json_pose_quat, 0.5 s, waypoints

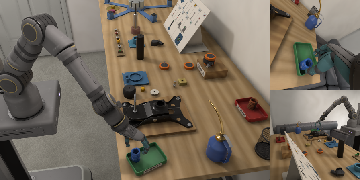R 482 -260 76, 0 0 -100, 85 -53 0, 51, tips 13 7 105, 20 71 105, 5 71 105. Base. Camera 396 -820 817, 11 76 -64, 99 -15 -1
{"arm": {"position": [0.482, -0.260, 0.076], "rotation": [0.000, 0.874, 0.486, 0.002], "gripper": 0.051, "thumb": [0.013, 0.007, 0.105], "index": [0.020, 0.071, 0.105], "middle": [0.005, 0.071, 0.105]}, "base": [0.000, 0.000, 0.000]}

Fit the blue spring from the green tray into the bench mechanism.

{"arm": {"position": [0.481, -0.260, 0.051], "gripper": 0.038, "thumb": [0.013, 0.012, 0.105], "index": [0.020, 0.062, 0.105], "middle": [0.006, 0.062, 0.105]}}
